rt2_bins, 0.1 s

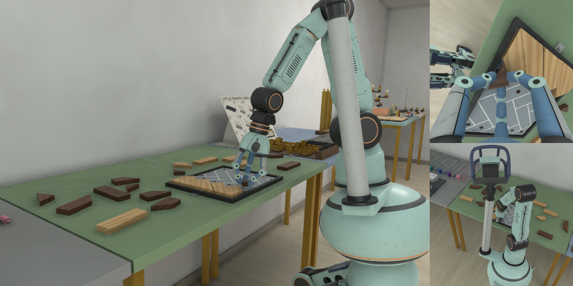R 202 256 842, 15 18 -97, 99 0 15, 20, tips 0 -18 146, 16 9 146, -15 9 146. Base. Camera -335 1126 1130, 59 -79 -17, -80 -61 2

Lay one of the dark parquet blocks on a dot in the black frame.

0 128 128 126 128 128 128 246 128 128 128 128 128 128 128 128 128 128 128 128
